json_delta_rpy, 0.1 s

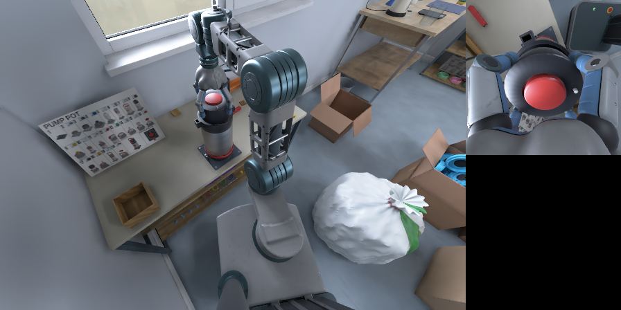R 549 152 339, 0 0 -100, -74 67 0, 124, tips 0 -71 158, 72 0 158, 0 72 158, -71 0 158. Base. Camera 10 153 787, 53 -8 -84, -14 -99 0

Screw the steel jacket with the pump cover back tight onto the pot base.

{"arm": {"position": {"x": -0.3, "y": 0.5, "z": -1.1}, "grip": 0.68}}
